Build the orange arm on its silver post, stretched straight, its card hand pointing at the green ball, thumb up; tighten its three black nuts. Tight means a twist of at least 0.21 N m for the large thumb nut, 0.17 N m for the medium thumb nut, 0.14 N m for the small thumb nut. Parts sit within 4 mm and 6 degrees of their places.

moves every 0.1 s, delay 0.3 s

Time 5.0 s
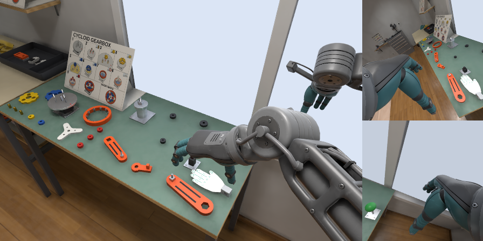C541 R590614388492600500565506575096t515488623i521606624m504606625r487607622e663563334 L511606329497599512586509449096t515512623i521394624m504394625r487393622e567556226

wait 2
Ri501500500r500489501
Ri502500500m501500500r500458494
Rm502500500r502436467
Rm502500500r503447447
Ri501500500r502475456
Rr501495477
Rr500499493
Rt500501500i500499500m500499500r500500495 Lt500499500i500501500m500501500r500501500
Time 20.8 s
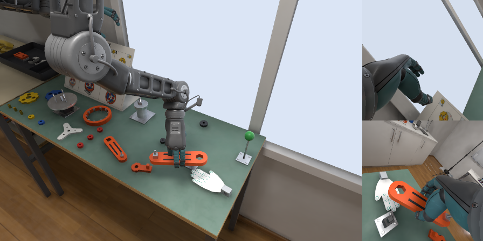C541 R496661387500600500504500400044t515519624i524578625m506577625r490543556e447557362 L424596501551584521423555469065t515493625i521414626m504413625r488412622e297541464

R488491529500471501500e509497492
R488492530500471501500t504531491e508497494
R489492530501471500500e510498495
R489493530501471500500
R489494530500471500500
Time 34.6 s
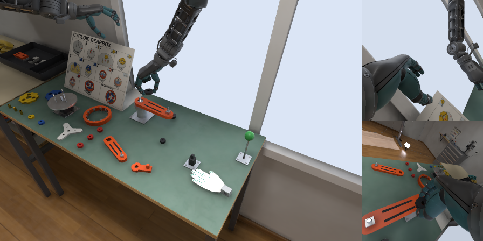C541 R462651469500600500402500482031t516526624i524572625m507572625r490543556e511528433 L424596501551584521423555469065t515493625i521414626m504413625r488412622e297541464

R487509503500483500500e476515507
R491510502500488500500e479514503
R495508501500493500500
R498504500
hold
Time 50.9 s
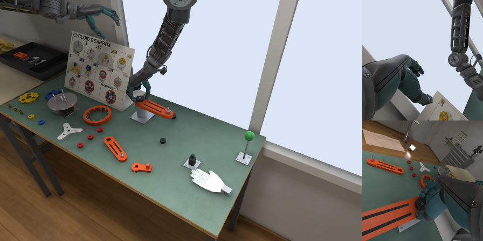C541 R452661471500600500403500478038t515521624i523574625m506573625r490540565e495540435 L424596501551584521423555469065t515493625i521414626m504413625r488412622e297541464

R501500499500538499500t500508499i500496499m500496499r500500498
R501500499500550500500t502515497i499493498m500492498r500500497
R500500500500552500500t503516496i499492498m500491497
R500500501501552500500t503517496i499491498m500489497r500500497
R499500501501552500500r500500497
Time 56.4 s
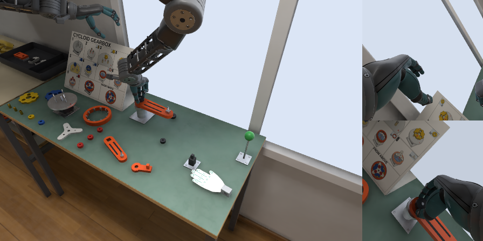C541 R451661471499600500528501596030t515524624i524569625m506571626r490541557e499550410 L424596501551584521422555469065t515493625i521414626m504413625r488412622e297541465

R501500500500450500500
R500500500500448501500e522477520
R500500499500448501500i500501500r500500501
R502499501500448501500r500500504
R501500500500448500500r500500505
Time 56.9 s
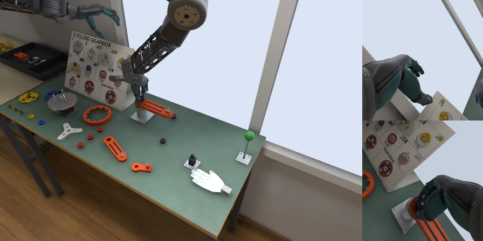C541 R452661471500600500497500600037t515521624i524572625m506573626r490540558e504546414 L424596501551584521423555469065t515493625i521414626m504413625r488412622e297541464

R501500500499448500500i499501500r500500505
R500500500499449500500r500500504
R501500501499449500500
R500500501499448500500
R500500502500448500500
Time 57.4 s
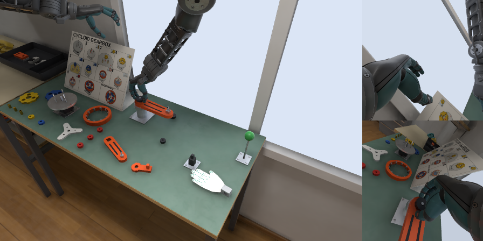C541 R452661471500600500418500557037t515521624i524573625m506573626r490540563e508539422 L424596501551584521423555469065t515493625i521414626m504413625r488412622e297541464

R500500501500449500500
R500499501499452500500t500504500i500495500m500495499
R500499502499467500500
Rt500504500m500495500
R501500499500515499500i500498499m500499499
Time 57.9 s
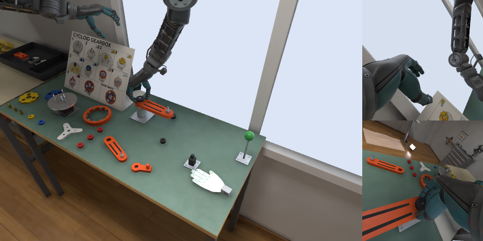C541 R453661471500600501405501469038t515521624i523573625m506574626r490540566e496541435 L424596501551584521423555469065t515493625i521414626m504413625r488412622e297541464

R501500499500538499500t501509498i499496499m500496499r500501498
R501500499500549500500t502516496i499493498m500493497r500500497
R499500501500552501500m500491497
R499500501500552501500t502515496i499492498m499489497r500500497
R499500501501552500500t501512498i499493499m499491498r500500497
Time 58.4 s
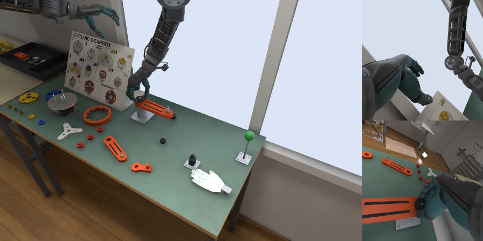C541 R453661471501600500406501465033t514523624i524570625m506572625r490540565e495541436 L424596501551584521423555469065t515493625i521414626m504413625r488412622e297541464

R499500501501552500500t501511498i499494499m499492498
R500499501501552500500i499495499m500493498r500500497
R500500501501551500500t501514497i499495499m500493498
R500500501501551500500t502516496i499494498m500492497r500501497
R500500501501551500500t501514497i499495499m500493498e490516482
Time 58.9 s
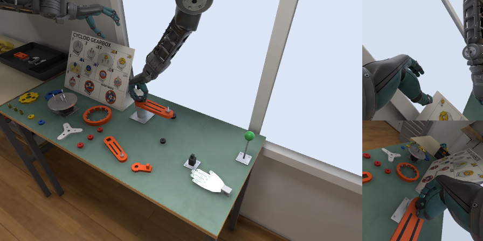C541 R452661470500600499411501546030t515524624i524569625m506570625r490540561e507539422 L424596501551584521423555469065t515493625i521414626m504413625r488412622e297541464

R500500501500551499500t502516496i499494498m500492497r500501498
R500500501500551499500i499493499m500491497r500501499e478522483
R500500500500548499500t501512497i499495499m500493498
R500500499501532499500t500504500i500498500m500498500
R500500499500512499500t500499500i500501500m500501500r500499501
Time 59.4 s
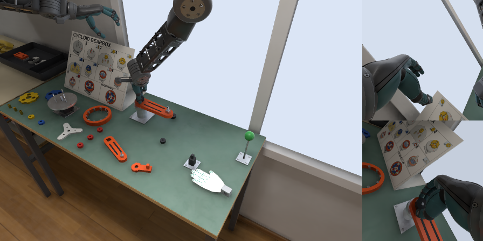C541 R452661471499600500484500599030t515524624i524569625m506570625r490541557e505544416 L424596501551584521423555469065t515493625i521414626m504413625r488412622e297541464

R501500500500484499500t500496500i500503500m500502500e509493506
R501500500500461499500
R502500500500450500500t500498500e525478516
R500500500500448501500
R501500501500448501500i500499500e515480521
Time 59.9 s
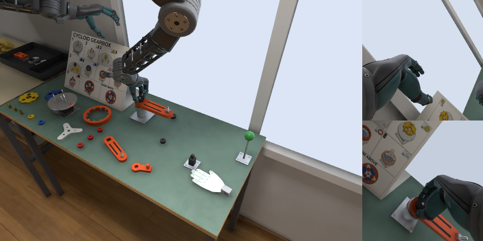C541 R451661471499600499538501592033t514524624i524571625m507573626r490541557e499550412 L424596501551584521423555469065t515493625i521414626m504413625r488412622e297541464

R501500500500448501500i500500499r500500502
R501500501500447500500i500501500r500499504
R501500499499447500500i500501500r500499505
R501500500499448500500
R501500500500448500500r500500503
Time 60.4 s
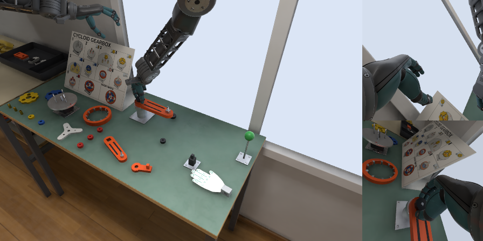C541 R452661471500600500453500588037t515521624i524572625m507573626r490541557e508540420 L424596501551584521423555469065t515493625i521414626m504413625r488412622e297541464

R500500501500448500500r500500503
R501500501499448500500
R500499501499448500500t500499500r500500502
R500499501500451500500
R500499501500468500500
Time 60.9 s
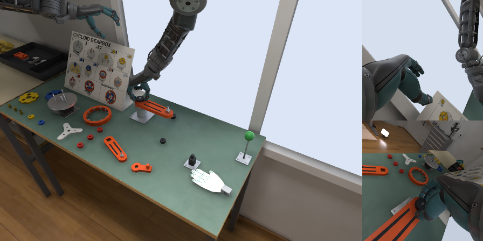C541 R452661471500600500401500515037t515521624i524573625m507573626r490540563e502541427 L424596501551584521423555469065t515493625i521414626m504413625r488412622e297541464

hold
hold
hold
Rt500505500i500496500m500494500
R500501501500501499500
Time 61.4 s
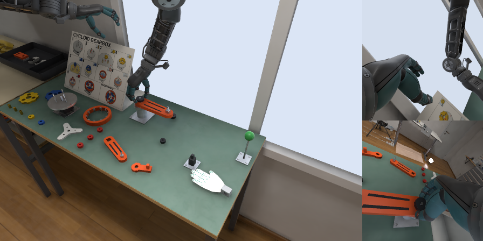C541 R452661471500600501417500445038t515520624i524573625m507573626r490540566e489542438 L424596501551584521422555469065t515493625i521414626m504413625r488412622e297541464

R500501501500503500500i500496500m500497499
R500501501500506500500t500501500i500501500m499498499
R501501500500510500500t501508498i499497499m499494498r500500499
R500500500500515500500t502516496i499493498m499490497r500500497
R500500500500517500500t502521494i499489497m500488496
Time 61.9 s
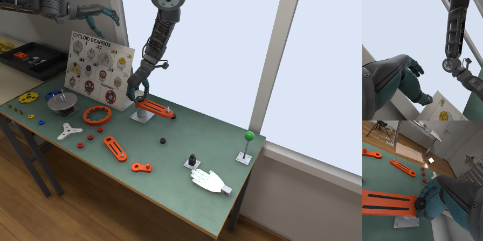C541 R452661471500600500416500446033t515523624i524570625m507571626r490540566e489542438 L424596501551584521423555469065t515493625i521414626m504413625r488412622e297541464

R500500500500518500500r500500497
R500500500500518500500r500500497
R500500500500517500500i498490498
R500500500500517500500r500500497
R500500500500518500500r500501497
